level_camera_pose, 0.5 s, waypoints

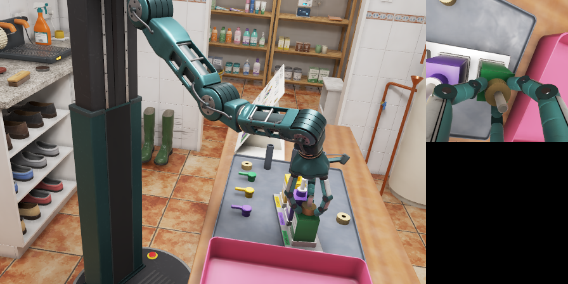R 287 567 832, 12 98 -13, -34 -9 -94, 34, tips 0 -25 153, 22 13 154, -23 13 153. Base. Camera 692, 3 44 90, 100 -7 0
R572642458512598487466491406034t500500500i500500500m500500500 B500500500

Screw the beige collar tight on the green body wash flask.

R572642458495598483403492479019t500506495i490494494m510494495
